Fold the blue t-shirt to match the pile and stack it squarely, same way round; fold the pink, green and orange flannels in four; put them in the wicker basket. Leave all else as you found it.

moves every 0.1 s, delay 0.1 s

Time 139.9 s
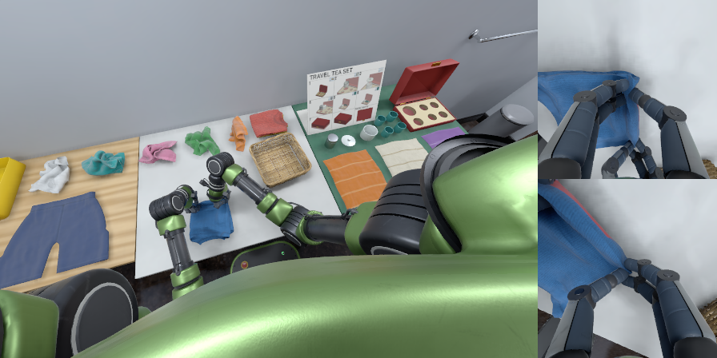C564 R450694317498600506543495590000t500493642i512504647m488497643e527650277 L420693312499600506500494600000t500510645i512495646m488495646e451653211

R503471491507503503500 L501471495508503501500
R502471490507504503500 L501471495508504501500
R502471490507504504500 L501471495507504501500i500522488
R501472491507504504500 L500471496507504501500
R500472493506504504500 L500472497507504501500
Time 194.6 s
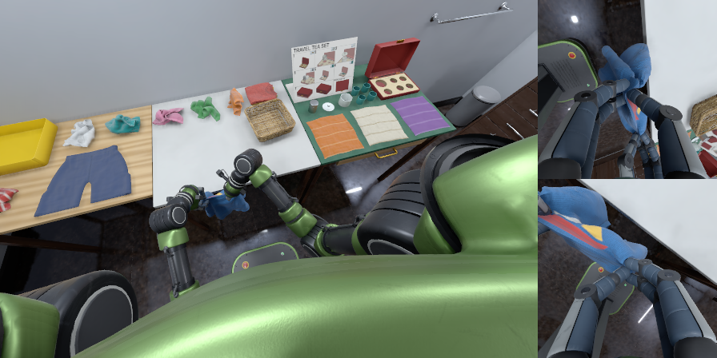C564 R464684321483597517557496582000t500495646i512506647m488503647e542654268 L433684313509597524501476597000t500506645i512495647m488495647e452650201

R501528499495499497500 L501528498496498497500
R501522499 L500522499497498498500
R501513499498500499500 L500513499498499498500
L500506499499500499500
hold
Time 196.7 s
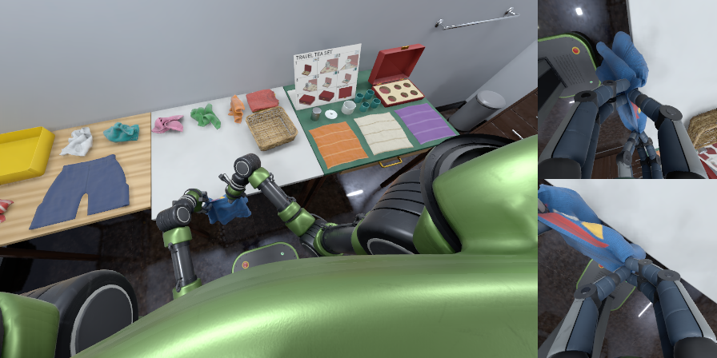C564 R464693321485598512557498582000t500495646i512506647m488503647e541654271 L433693312513597520498480598000t500506645i512495647m488495647e452650205

B543494501
B531495501
B518497501
hold
hold
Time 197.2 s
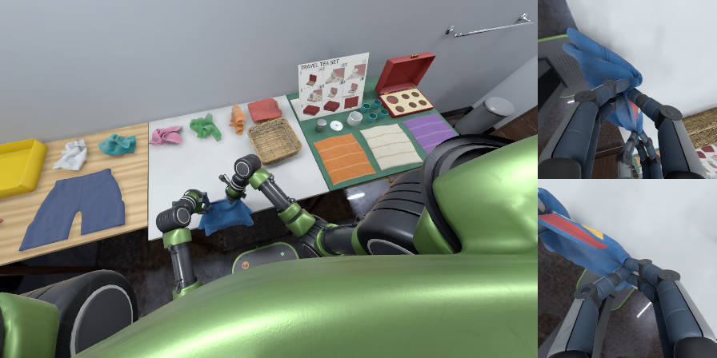C564 R464693320485598512557498582000t500495646i512506647m488503647e542654266 L433693311513597519498481598000t500506645i512495647m488495647e453650200

hold
hold
hold
hold
hold
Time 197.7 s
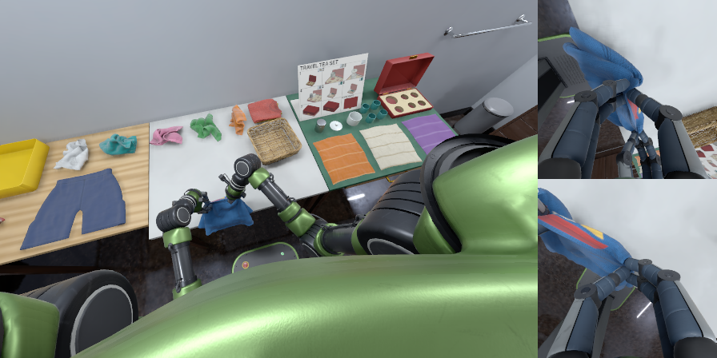C564 R464693321485598512557498582000t500495646i512506647m488503647e542654268 L433693312513597520498480598000t500506645i512495647m488495647e453650202

hold
hold
L501499498
hold
hold
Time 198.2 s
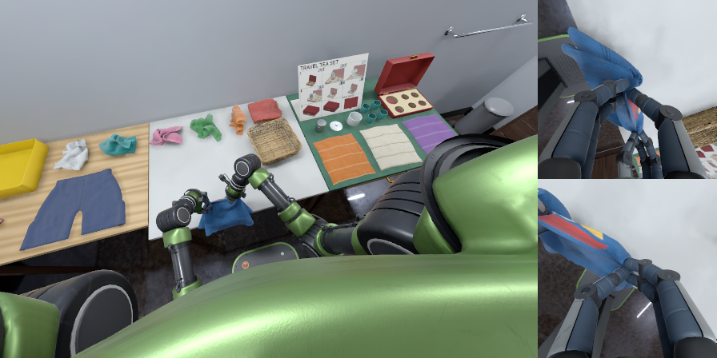C564 R464693321485598512557498582000t500495646i512506647m488503647e542654268 L433693312513597520498480598000t500506645i512495647m488495647e452650202

hold
hold
hold
hold
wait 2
B506501500
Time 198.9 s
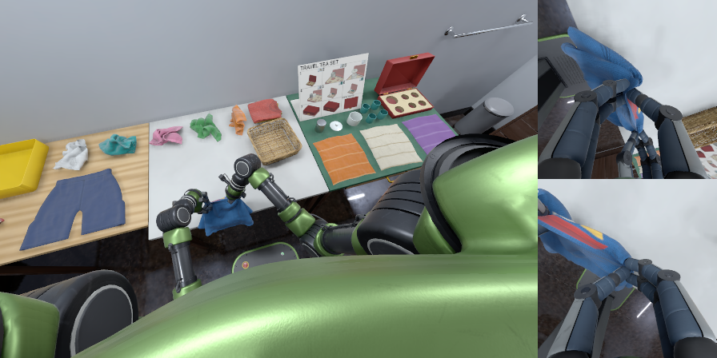C564 R464693321485598512557498582000t500495646i512506647m488503647e542654268 L433693312513597520498480598000t500506645i512495647m488495647e452650202

B518503500
B532506500
B543508501
B551509501
B553509501
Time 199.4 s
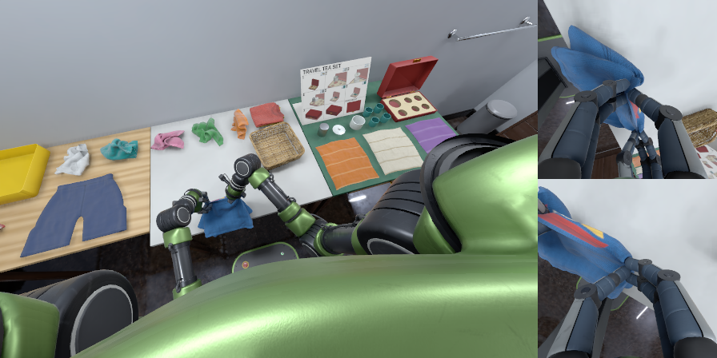C564 R464693322485598513557498582000t500495646i512506647m488503647e539654272 L433693313512597520498480598000t500506645i512495647m488495647e450650206

B549509500
B540507500
B527505500
B513502500
hold
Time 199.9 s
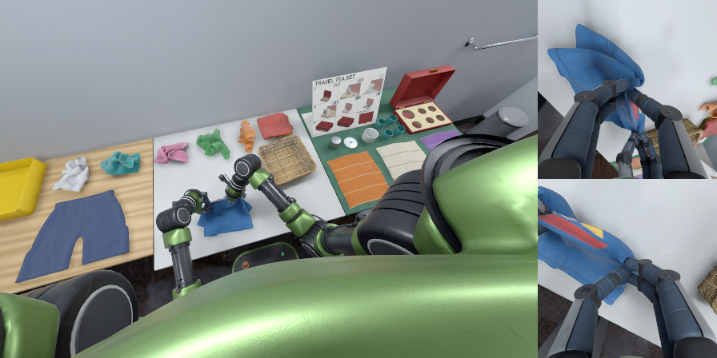C564 R465693319486598512557498582000t500495646i512506647m488503647e543654266 L434693311513597519498481598000t500506645i512495647m488495647e454650199

R502498497
hold
hold
hold
hold
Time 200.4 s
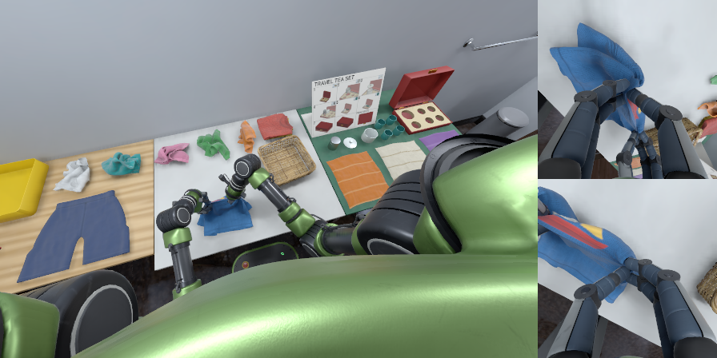C564 R464693321485598512557498582000t500495646i512506647m488503647e541654269 L433693313512597520498480598000t500506645i512495647m488495647e452650203

hold
hold
hold
hold
hold
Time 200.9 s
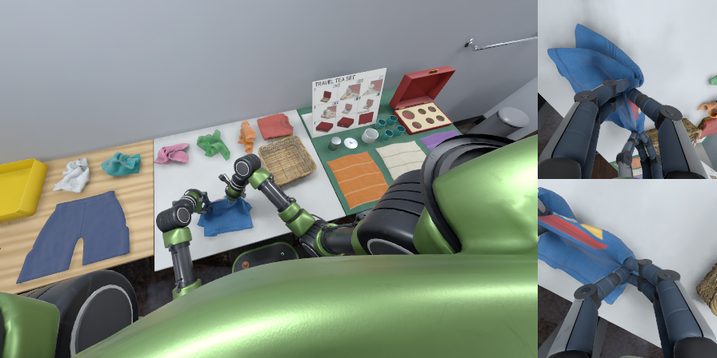C564 R464693321485598512557498582000t500495646i512506647m488503647e541654268 L433693312512597520498480598000t500506645i512495647m488495647e452650202

hold
hold
R500503502499500499500 L500503502499500500500
R499507504497500499500 L499506505497500500500
R498513508495500498500 L498512509494501500500
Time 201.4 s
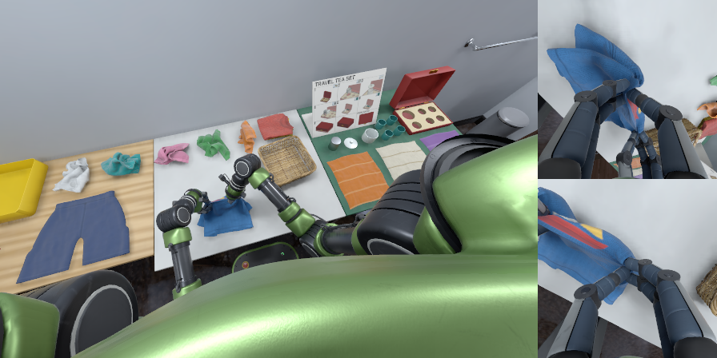C564 R464693321486598512557498582000t500495646i512506647m488503647e541654269 L433694313513597519498481598000t500506645i512495647m488495647e452651203

R497517511493500497500 L497517512492501500500
R497521514492500497500 L497521514491501499500
R497523515491500496500 L496523515490501499500
R496525514490500496500 L496524514489501499500
R496525513489500495500 L497525513488501499500
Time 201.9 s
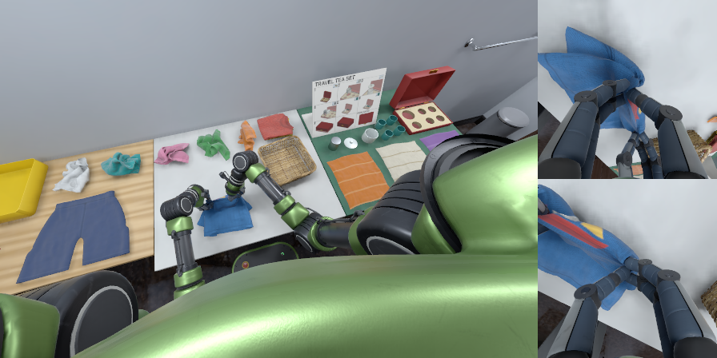C564 R463702326490600501557505582000t500495646i512506647m488503647e535652277 L432702318513599507499493600000t500506645i512495647m488495647e448654215

R497525511489499494500 L498525511487501499500
R498523510489499494500 L498523510487501500500
R498520507490499495500 L498519508489501500500
R499515505492500496500 L499515505491500500500
R500509503 L500509503
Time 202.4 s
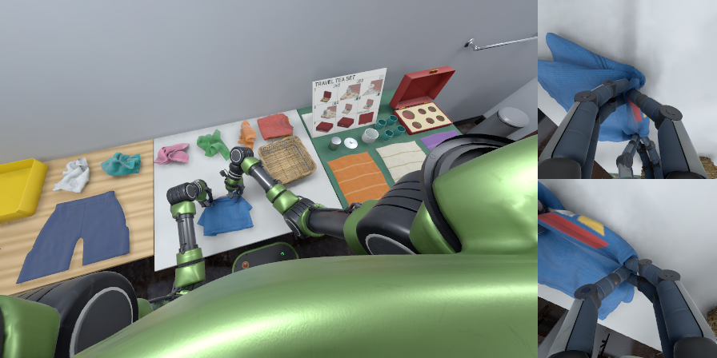C564 R461712330498599485557514581000t500495646i512506647m488503647e527648288 L431712322514598489501511599000t500506645i512495647m488495647e444655227

hold
hold
Rt500528482
hold
hold
